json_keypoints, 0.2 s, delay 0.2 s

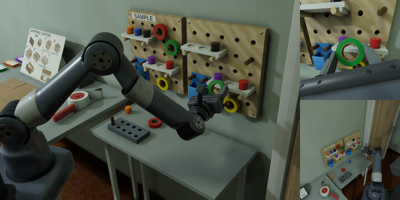R 353 -599 289, 94 -33 9, -35 -90 28, 62. Camera -618 -588 793, 85 20 -48, 19 -98 -8
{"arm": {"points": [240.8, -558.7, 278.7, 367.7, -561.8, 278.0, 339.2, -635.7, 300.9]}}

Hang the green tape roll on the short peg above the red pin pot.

{"arm": {"points": [245.1, -613.5, 305.1, 365.0, -624.5, 340.0, 331.6, -685.6, 360.2]}}
